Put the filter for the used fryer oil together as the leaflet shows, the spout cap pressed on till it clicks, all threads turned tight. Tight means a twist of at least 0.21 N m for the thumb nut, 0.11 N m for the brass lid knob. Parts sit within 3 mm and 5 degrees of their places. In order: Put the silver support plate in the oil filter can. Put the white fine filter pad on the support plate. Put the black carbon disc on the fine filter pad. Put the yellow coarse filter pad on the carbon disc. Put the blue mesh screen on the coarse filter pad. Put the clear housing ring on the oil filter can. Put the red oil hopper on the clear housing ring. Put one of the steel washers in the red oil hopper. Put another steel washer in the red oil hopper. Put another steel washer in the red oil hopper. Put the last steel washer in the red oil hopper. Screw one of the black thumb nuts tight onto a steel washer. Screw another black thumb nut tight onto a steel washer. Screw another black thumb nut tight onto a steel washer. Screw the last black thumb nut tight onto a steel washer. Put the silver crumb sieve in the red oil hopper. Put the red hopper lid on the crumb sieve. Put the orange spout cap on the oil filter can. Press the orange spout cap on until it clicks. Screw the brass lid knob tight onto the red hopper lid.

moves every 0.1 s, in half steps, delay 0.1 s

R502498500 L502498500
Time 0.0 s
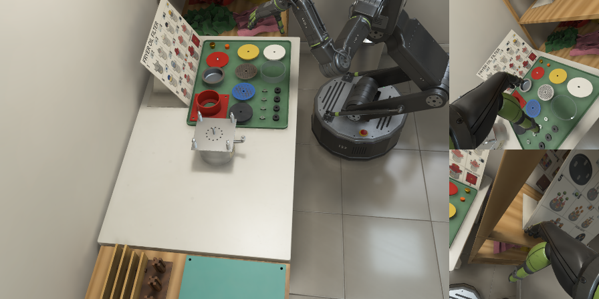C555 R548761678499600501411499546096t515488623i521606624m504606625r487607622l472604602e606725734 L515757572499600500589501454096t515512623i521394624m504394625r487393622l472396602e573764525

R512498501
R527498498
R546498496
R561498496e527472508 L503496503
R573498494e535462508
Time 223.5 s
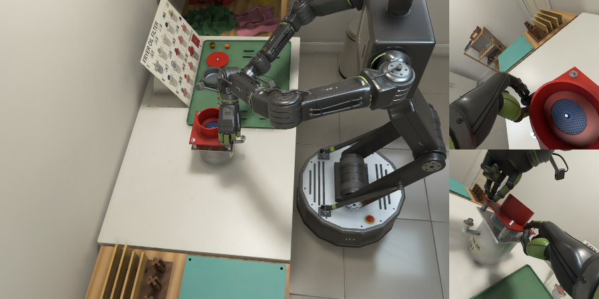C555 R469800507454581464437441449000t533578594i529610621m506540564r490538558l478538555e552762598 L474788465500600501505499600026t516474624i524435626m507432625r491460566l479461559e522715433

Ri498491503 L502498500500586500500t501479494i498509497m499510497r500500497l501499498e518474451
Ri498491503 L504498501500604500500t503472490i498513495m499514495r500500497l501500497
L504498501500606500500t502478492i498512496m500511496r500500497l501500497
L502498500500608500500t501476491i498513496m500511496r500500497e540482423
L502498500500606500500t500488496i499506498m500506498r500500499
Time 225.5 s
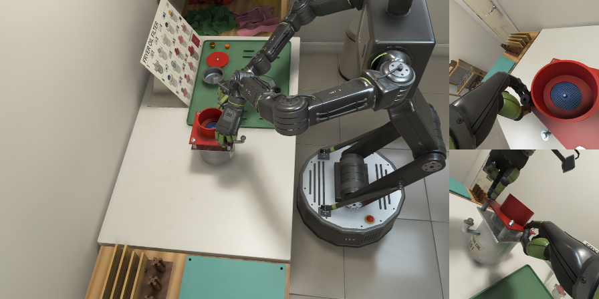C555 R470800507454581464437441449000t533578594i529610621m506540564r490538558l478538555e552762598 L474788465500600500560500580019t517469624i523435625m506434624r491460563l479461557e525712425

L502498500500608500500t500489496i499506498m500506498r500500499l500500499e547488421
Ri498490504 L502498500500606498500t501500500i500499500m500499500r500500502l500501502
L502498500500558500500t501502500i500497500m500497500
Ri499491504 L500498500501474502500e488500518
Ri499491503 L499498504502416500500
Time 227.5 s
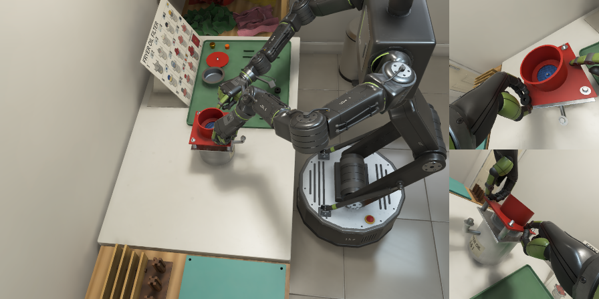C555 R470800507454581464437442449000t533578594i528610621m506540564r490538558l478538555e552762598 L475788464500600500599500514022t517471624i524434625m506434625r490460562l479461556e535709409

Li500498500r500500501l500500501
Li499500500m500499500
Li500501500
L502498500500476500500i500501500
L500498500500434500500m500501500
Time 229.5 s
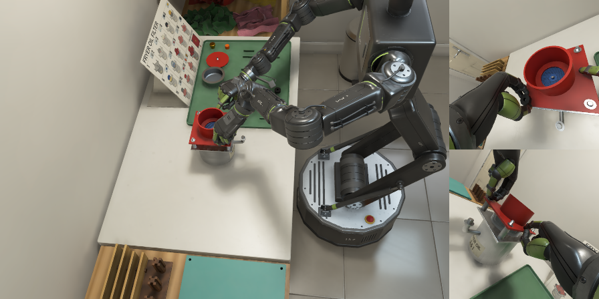C555 R470800507454581464437441449000t533578594i528610621m506540564r490538558l478538555e552762598 L475788464500600500595500531020t516469624i523435625m506434625r490460562l479461555e532710413

L500498502502474500500m500498500e488498518
L499498506500414500500
L501498506500394502500e448508582
L501496502500392502500m500501500
Ri499491503 L502496500498392500500m500501500
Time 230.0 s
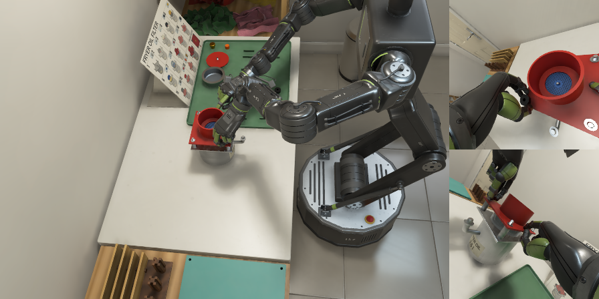C555 R469800507454581463437441449000t533578594i529610621m506540564r490538558l478538555e552762598 L474788465499600501573500568025t517472624i524432625m506431625r490460563l479461557e529711418

L504498501498392500500t498502501i500503501m501499501r500499503l500500503e467524579
L504498501498394500500
L504498501498442500500i500504500m500499500
L504500501500526500500t500495499i499502499m500503499
L504498501500586500500t501484496i498507498m500509497r500500498l500500498e518472449
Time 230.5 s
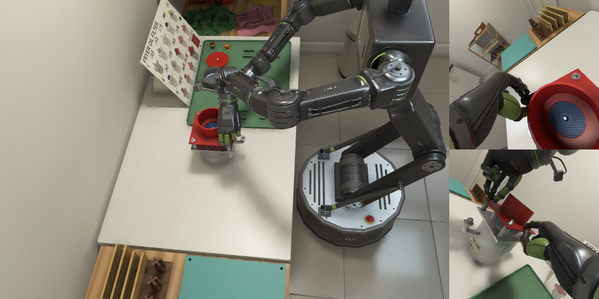C555 R469800507454581463437441449000t533578594i530610621m506540564r490538558l478538555e552762598 L474788465500600500508500600026t515473625i525434626m506431626r490459566l479461560e522717435

Ri498490503 L504498501500604498500t503475491i498512496m500513495r500500497l501500497
L502498500500606498500t502476491i498514496m499512495
L501498502502606500500m499512496r500500497l501499497e540482423
L501498502502604500500t500488496i499507498m500506498r500500499l500500499
L501498502500604500500t501500500i500499500m501500500r500500501l499500501
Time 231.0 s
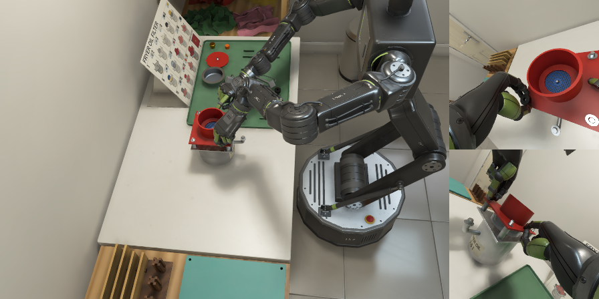C555 R470800507454581464437441449000t533578594i529610621m506540564r490538558l478538555e552762598 L474788464500600500587500549019t515469624i523435625m506434625r490460562l479460556e530711417

L501498502500558500500t500502500i500497500m501497500
L501498502500472500500i500497500e485500521
L501498504500414500500t500501500r500500501
L499496504500396502500e451506579
Ri499491503 L501498502500392502500m500501500
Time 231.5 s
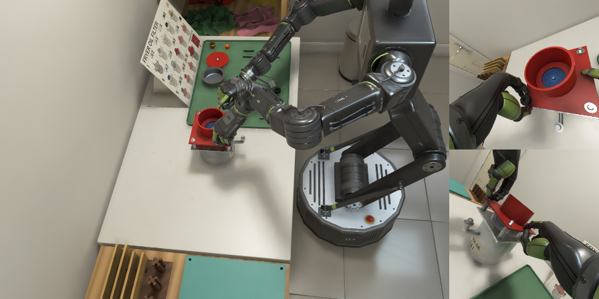C555 R470800507454581463437441449000t533578594i529610621m506540564r490538558l478538555e552762598 L474788465500600500585500552025t516472624i524432625m507431625r490460564l478460557e532711413

L502498500500392500500
L504498501498392500500t499497500i500504500m500504500r500500502l501501502e468528577
Ri498491503 L504496501498394500500m500499500
L503498503498442500500i500502500
L504500501498526500500t501492498i499503499m499505499r500500499e505490487
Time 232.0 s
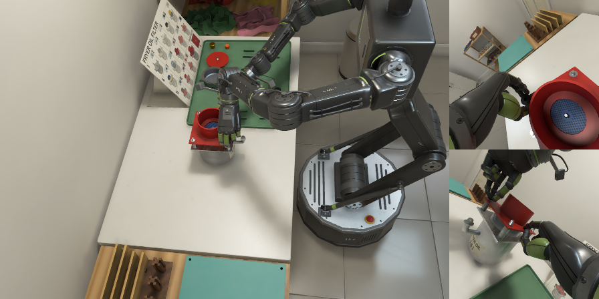C555 R469800507454581463437441449000t533578594i529610621m506540564r490538558l478538555e552762598 L474788465500600500505500600023t515471624i524434626m507431625r490460566l479461559e522716433

L504498499500586500500t503482494i498509497m499511497r500500497l500500498
L504498499500604498500t503479492i498512496m499512496l501500497e526474434
L502498500500604498500t501483494i499510497m500508497r500500497
L502498500502606500500t500482493i499511497m500508497r500500497l501499497e540482425
L502498500502606500500t500491498i500505499m500504499r500500499l500500499
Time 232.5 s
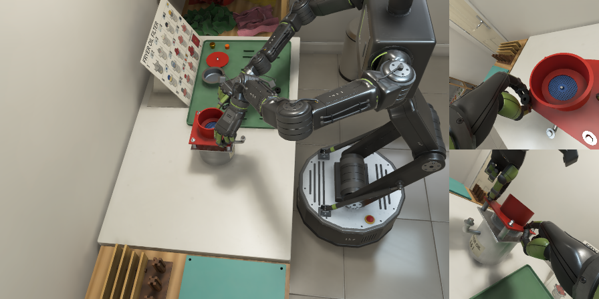C555 R470800507454581464437441449000t533578594i528610621m506540564r490538558l478538555e552762598 L474788464501600500575500566020t517468624i523434625m506434625r491460563l479461557e527712421

L501498502500606500500t501500500i500499500m500500501r500500502l500500501
L500498502500582500500t501502500i500497500m500498500r500500502e539496447
L500498502502538500500m500498500
Ll500500501
Ri500491503 L501498502500500500500i500501500m500500499
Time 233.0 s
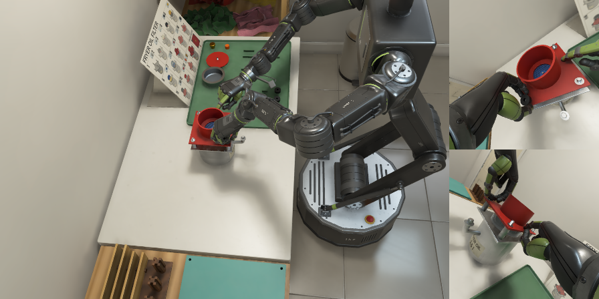C555 R470800507454581464437441449000t533578594i528610621m506540564r490538558l478538555e552762598 L474788464500600500600500504025t518472624i523432625m506432625r491460564l479461557e537710406

Lm500501500
hold
L501498502500476500500
L500498502500434500500t499499500
L500498502500406500500e454504565
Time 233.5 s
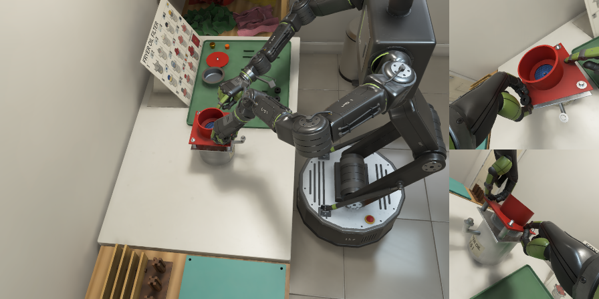C555 R470800507454581464437441449000t533578594i529610622m506540564r490538558l478538555e552762598 L474788464500600500598500518024t518472624i523433625m506432625r491460564l479461558e537710407

Ri499491503 L501498502498394501500t500499500
L501496502498392501500e451514587
L501496502498394500500
L502498500498396500500t498502500i500504500r499500502l500500502
L504500501498396500500e475528572
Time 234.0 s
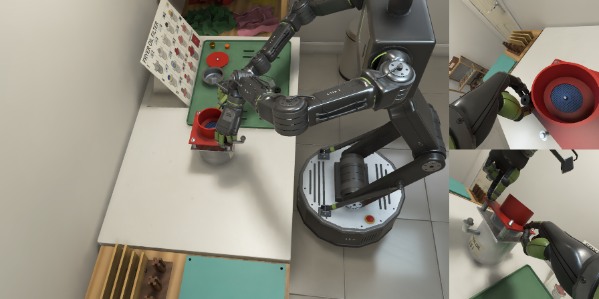C555 R469800507454581463437441449000t533578594i529610622m506540564r490538558l478538555e552762598 L474788464500600500540500592024t517471624i523433625m506432625r491460564l479461558e525713426

Lt499497500i500501500m500502500
L503496503500526500500t501485496i499505498m500507497r500500499l500499499
Ri498491502 L504496501502586500500t502475491i498510496m500512495r500500497l501500497
L502498500500606500500i498512496m500512495e526474434
L502498500500606500500t501477492r500500497l501499497
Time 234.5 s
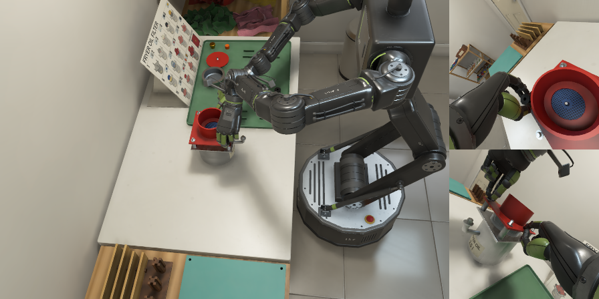C555 R470800507454581463437441449000t533578594i529610621m506540564r490538558l478538555e552762598 L474788465500600500544500590020t516468623i524434625m506433624r490460564l479461557e524715429

L500496500500606500500t501476491i498513496m499513495r500500497l501500497e540480423
Ri499491503 L500496500500606500500t501488496i499506498m500506498r500500499l500500499
Ri499490503 L500498500500604500500t501500500i500499500m500499500r500500502l500501501e550492427
L500498500502558500500t500501500i500498500m501498500r500500502
L501496502502472500500l500500502
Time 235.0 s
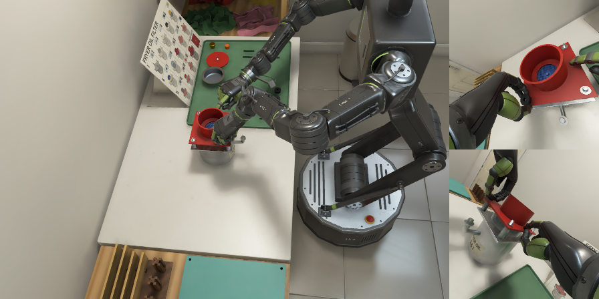C555 R470800507454581464437442449000t533578594i528610621m506540564r490538558l478538555e552762598 L474788464500600500599500516022t517471624i523434625m506433624r490460562l479461556e535710409

L499498504500414500500i500499500m500499500e457508560
Ri499490503 L499498504498396500500
L501498504498394501500i500501500e454514582
Ri499490504 L503498503500392502500t502498499m500501500
L504496501500392500500t500502501i501502501m500504501r500500503l500500502e468522577
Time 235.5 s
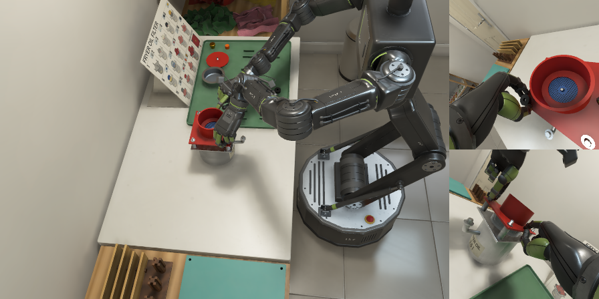C555 R469800507454581463437441449000t533578594i529609621m506540564r490538558l478538555e552762598 L474788465500600500558500581024t515471624i523433625m506432625r490460563l478461557e527712422

Ri499490504 L504498501498392500500i501502501m500499501
L503498503498442500500t500496500i500501500m500501500
Ri499491503 L503500503498528500500t501484495i499506498m500506497r500499498l501500499
Ri498492503 L504498499500586500500t502474491i498511496m500512495r500500497l501499497e518474447
Ri498492502 L504498499500604498500
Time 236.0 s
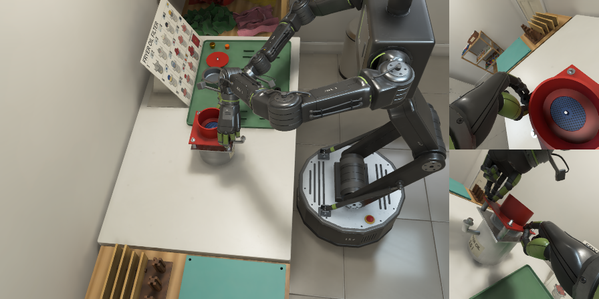C555 R469800507454581463437441449000t533578594i529610622m506540564r490538558l478538555e552762598 L474788465500600500525500597021t516468623i524433625m506432625r490460564l479461558e522716432

Ri498492502 L502498499500606498500t501477491i498513496m499513495r500500497l501500497
L500498500500606500500r500500497l500500498e540482423
Ri499491503 L500498500502606500500t500488496i499506498m500506498r500500499l500500499
L502498500502606500500t501500500i500499500m501499500r500500502l500500501e553492422
Lt501502500i500497500m501497500r500500502
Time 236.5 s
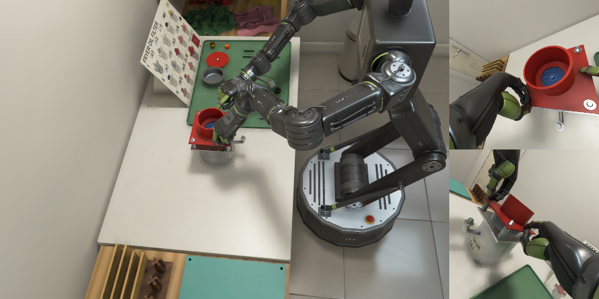C555 R470800507454581464437441449000t533578594i528610621m506540564r490538558l478538555e552762598 L474788464500600500595500531020t516469624i524434625m506433625r490460561l479460555e532711412

L500498502500474500500
L499498504500414500500i500499500e457506560
Ri499491502 L501498504498396501500i500501500m500501500
L501498502498392501500e454512582
L502498500500392500500t500499500
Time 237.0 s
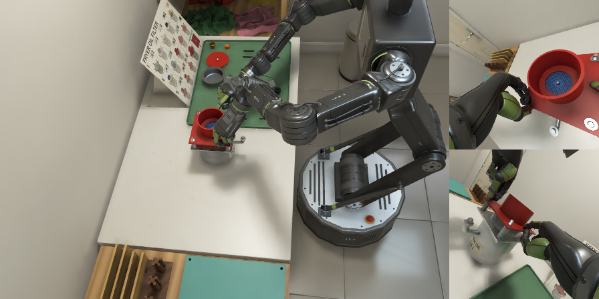C555 R469800507454581463437441449000t533578594i529610621m506540564r490538558l478538555e552762598 L474788465500600500573500568024t517471624i524432625m506431625r490460563l479460556e529712417

L504496501500392500500t498498501i500503501m500504501r500500504l500501504
L504496501498394500500m500499501e472528576
Ri499490503 L503498503498442500500t500497499i499501499m500501499r500500502l500500502
L503498503498526500500t503485495i499506498m500506497r500499498l500499498
L504498501500586500500t504482493i498509497m499510496r500500497l501500497
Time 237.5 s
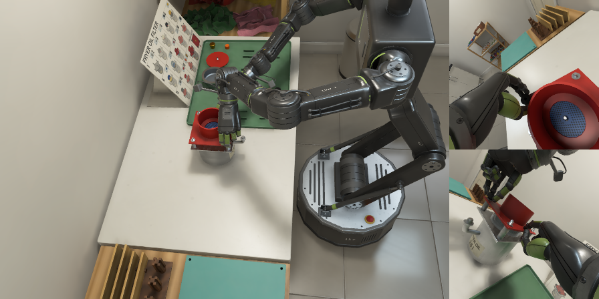C555 R469800507454581463437441449000t533578594i529610621m506540564r490538558l478538555e552762598 L474788465500600500509500600023t515470624i524432625m506431625r490460566l479461559e522717434

L502496499500604500500t502486496i499509498m499508498r500500497l501499497e526476434
L500498500500606500500t501485495i499510497m500508497r500500497l501499498
L500498500502604500500t500482494i499511497m500508497r500500497l501500498e540480425
L500498502502604500500t500491497i499505498m500504498r500500499l500500499
Ri499490504 L500498502500604500500t501500500i500499500m499500500r500500502l500501501
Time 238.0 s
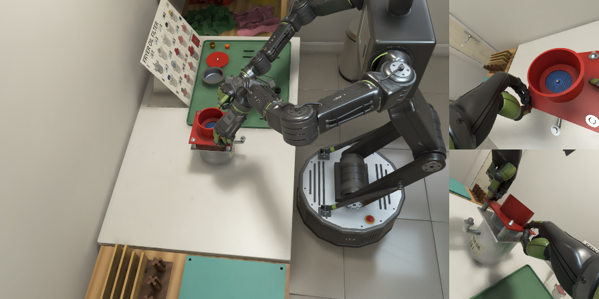C555 R470800507454581464437441449000t533578594i529609621m506540564r490538558l478538555e552762598 L474788464500600500587500549020t516469624i523434625m506434625r491460561l479460555e530711416

L500496502500582500500t501502500i500497500m500498500r500500502
Ri499491503 L501496502500540500500
L501498502500510500500
Li500500501m500501500
Lm500501500
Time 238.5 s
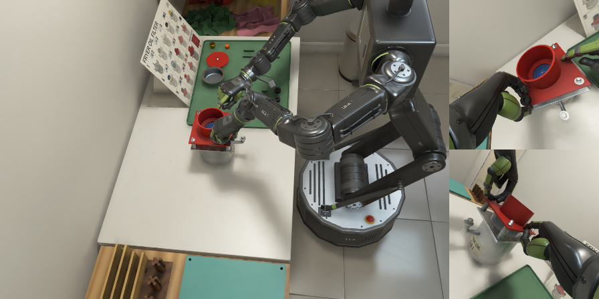C555 R470800507454581463437441449000t533578594i529609622m506540564r490538558l478538555e552762598 L474788464500600500600500504026t517472624i523431625m506432625r491460563l479461556e538711405

L502498500500476500500t500498499i500501500e485498519
Ri499492503 L501498502500434500500
L499498504500404500500e451504569
L501498504500394500500t500498500
L501498502498392501500t501498500e454512582
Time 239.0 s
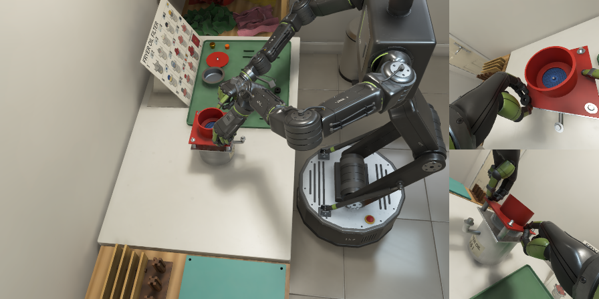C555 R470800507454581464437441449000t533578594i529610622m506540564r490538558l478538555e552762598 L474788464500600501585499552024t517471623i523432625m506432625r491460563l479461556e532711413

L504498501498392501500
Ri499492502 L504498501498394500500t498504501i500504501m501499501r499500503l500500503
L504498501500394500500t498504501e472528576
L504498501500442500500t499498500i500501500m500501500
Ri499491503 L503498503500528500500t501485496i499506497m500507497r500499499l500500499
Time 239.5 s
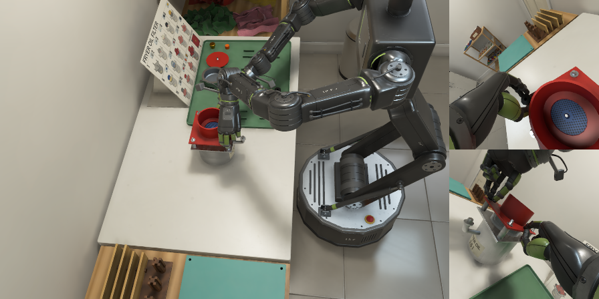C555 R469800507454581463437441449000t533578594i529610621m506540564r490538558l478538555e552762598 L474788464499600500505500600027t515474624i524433626m506431626r490460566l479461559e522717433

L502498500500586498500t502474491i498511495m499512495r500500497l501500497
L502498500500604500500t502479492e525476436
L502498500500606500500t501484495i499510498m500509498r500500497l501499497
L500496500500606500500t501482494i499511497m500508497r500500497e540480425
L500498502500604500500t500491498i500506499m500504499r500500499l500500499
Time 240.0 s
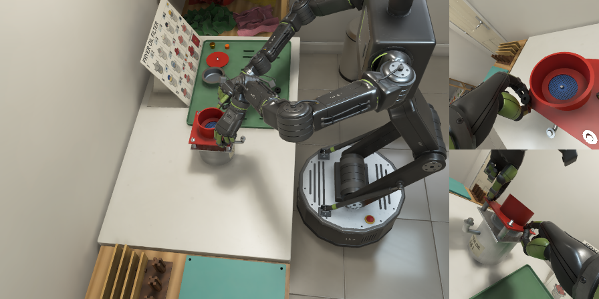C555 R470800507454581464437441449000t533578594i529610621m506540564r490538558l478538555e552762598 L474788464500600500576500565020t516468623i523433625m506434625r490460562l479460556e527713421

L500498502502606500500t500499500i500499500m500500499r500500502l500501501e550492427
L500498502502558500500t500500499i500498500m500499500r500500502
L501498504500472500500m500499500
Ri499492502 L501498506500414500500t500499499
L501498504500396500500i500502500e451510577
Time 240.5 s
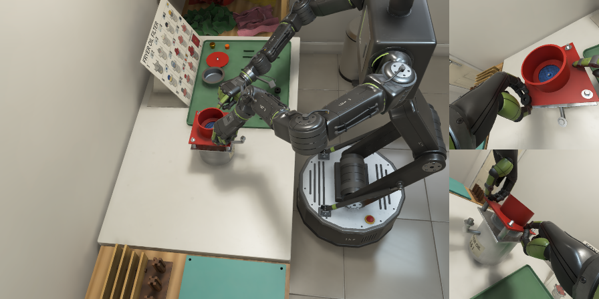C555 R470800507454581464437441449000t533578594i529610621m506540564r490538558l478538555e552762598 L474788464500600500594500535024t515471623i523431625m506432625r490460563l479461556e534711409

L502498500500392500500t501498500
Ri499492503 L504498501498392501500m500501499
L504498501498392500500t500504501i500504500m501499500r500500503l500500503e465526582
L504498501498394500500t500498500i500502500m501502500
L506498501498442500500t501486496i499507498m500507498r500499500l500499500
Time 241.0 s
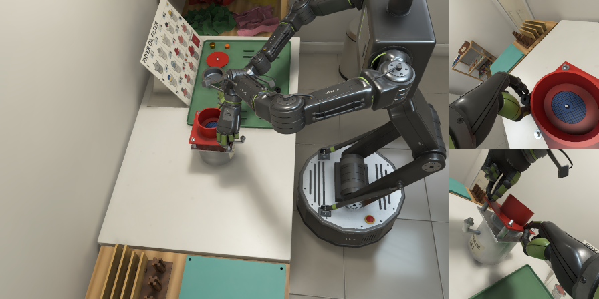C555 R470800507454581464437441449000t533578594i529610621m506540564r490538558l478538555e552762598 L474788464500600501521499598025t516472624i524434625m506431625r490460565l479461558e523716429

L506500501499526498500t502475491i498512496m499513496r500500497l501500497
L506498501500586498500t502475490i498514495m499513495r500500497l501499497e518472449
L504498499502606500500t501476491i498515495m500513495r500500497l501499498
L502498499502608500500r500500497l501499498
Ri499491503 L502498500500606500500i498514496l500500498e540484423
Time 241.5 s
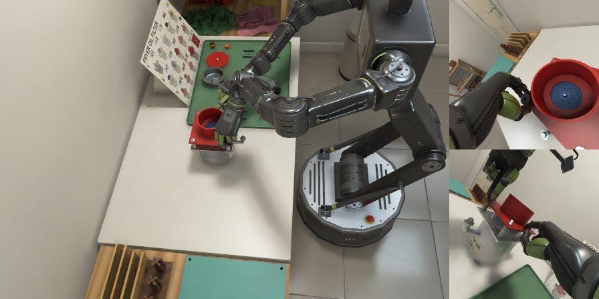C555 R470800507454581464437441449000t533578594i529610621m506540564r490538558l478538555e552762598 L474788464500600500561500580019t517468623i524435625m505434624r490460562l479460555e525714425

L502498500500606500500t500488496i499507498m500506498r500500499l500500499
L501500502500606498500t500499500i500499500m499500500r500500502l500500501e550492427
L501498502500558500500t500502500i500497500m500498500r500500502
L501498502500474502500
L499498504500416500500e457506562
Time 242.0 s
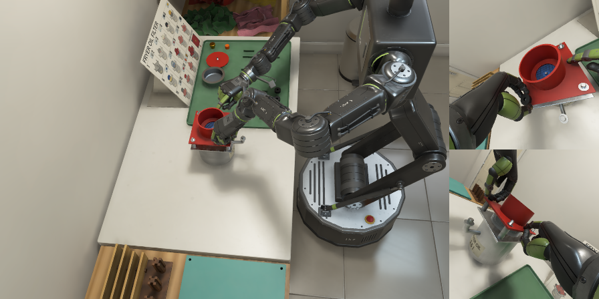C555 R470800507454581464437441449000t533578594i528610621m506540564r490538558l478538555e552762598 L474788464500600500598500519023t517471624i524433625m505433624r490460562l479460555e536711407

L501498504500396500500
L501496502500392502500i500501500e454514582
L504498501498392501500
L504498501498392500500t499498501i500503501m501499501r500500504l500501504
L504498501500394500500t499499500i499501500m501500500e473530574
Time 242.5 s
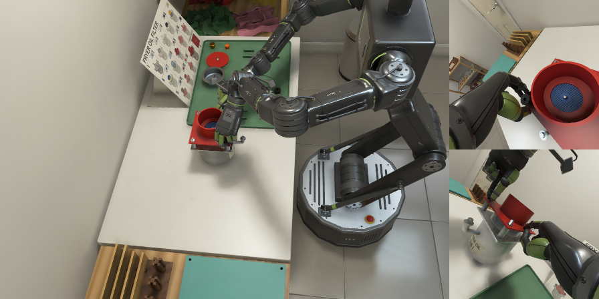C555 R470800507454581463437441449000t533578594i529610621m506540564r490538558l478538555e552762598 L474788464500600500540500591024t516471623i524432625m506431625r490460562l479460555e525714425

L504498501500442500500t500488496i499506498m500506498r500499501l500500502
L504498501498526500500t502478492i498511496m500512496r500500497l500500498
L504498501500586500500t503476491i498513496m499513496l501500497e518474449
L504498499500604500500t501480493m500511497r500500497l501499497
L502498500500606500500t501484494i498511497m500509497r500500497l501499498
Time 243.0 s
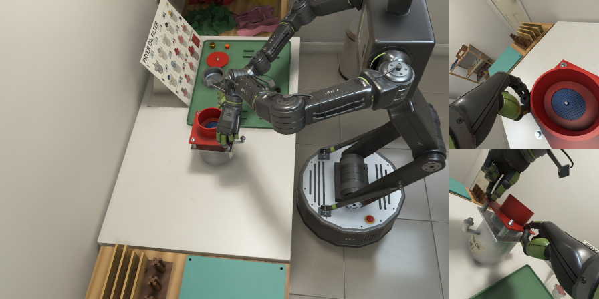C555 R470800507454581463437441449000t533578594i529610621m506540564r490538558l478538555e552762598 L474789465500600500544500590019t516467623i524433625m506433624r491460562l479461556e524715429

L500498500500606500500t500481493i498512497m500509497l500500498e540484423
L500498500500606498500t500490497i499506499m500505498r500500499l500500499
Ri499491502 L500498502500606498500t501499500i500499500m499500500r500500502l500501501e550492427
L500498502502580500500t501501500i500497500m500498500r500500502
L501498502501538502500l500500501
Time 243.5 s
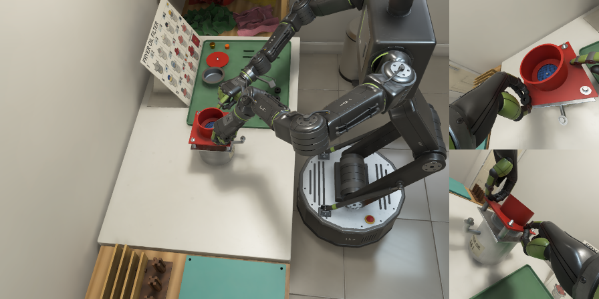C555 R470800507454581464437441449000t533578594i528610621m506540564r490538558l478538555e552762598 L474788464500600499599500514021t516470624i524433625m505433625r491460561l479460555e535711408

Ri500491503
Li500501500
Ri500490503 L501498502500500500500
Ri499491503
hold
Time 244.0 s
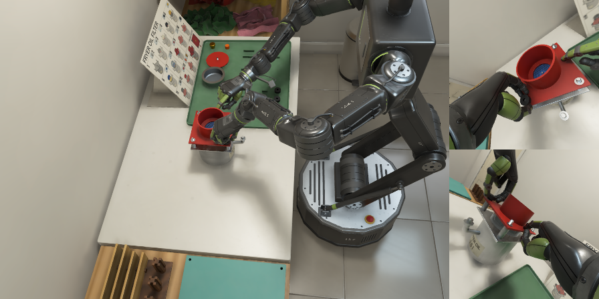C555 R469800507454581464437441449000t533578594i529609621m506540564r490538558l478538555e552762598 L474788464500600500600500504024t516471624i524433625m505431625r491460562l479460556e538711405

L500498500500476500500
L500498502500434500500t501498499e465502545
L501498504500404500500
Ri499492503 L501498504500394500500t501497499m500501500e448508582
L501498502498394500500
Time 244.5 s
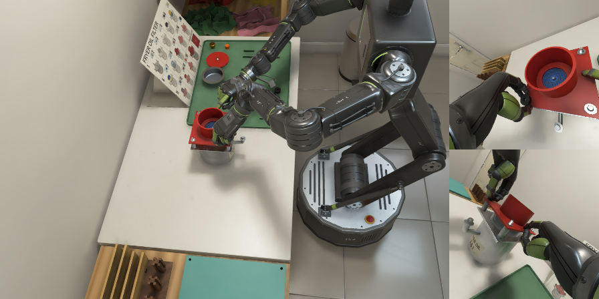C555 R470800507454581464437441449000t533578594i529609621m506540564r490538558l478538555e552762598 L474788464500600501585499553023t516470623i524433625m505431625r491460562l479460556e532712413

L502496500498394501500
L504496501498392500500t499504501i500501500m501499500r499500504l500501504e468526577
L504498501498394500500t500494499i499504499m501504499r499500503l500501503
L504498501498444500500t501483495i499510498m500509497r500499500l501500500
L504500501500526500500t502474490i498514496m499513495r500500497e502490490
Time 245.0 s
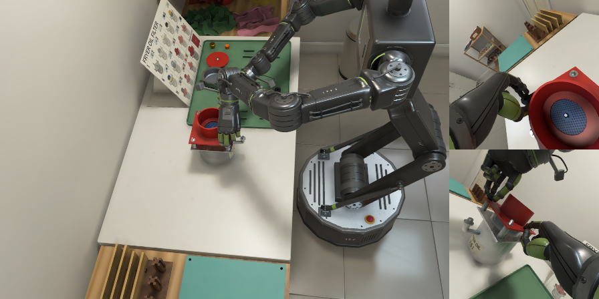C555 R469800507454581463437441449000t533578594i529610621m506540564r490538558l478538555e552762598 L474788465500600500505500600022t516469623i524433625m506432625r490460565l478461559e522718433

L504498499500586500500t502477491r500500497l501499497
L502498499500606500500t502477491i498515495m500513495r500500497l500500498
L502498499500606498500t501477491r500500497l500500498e533480428
L500500500500606498500m501512496l500500498
L500500500502606500500t500488496i499507498m500506498r500500499l500500499e546486424
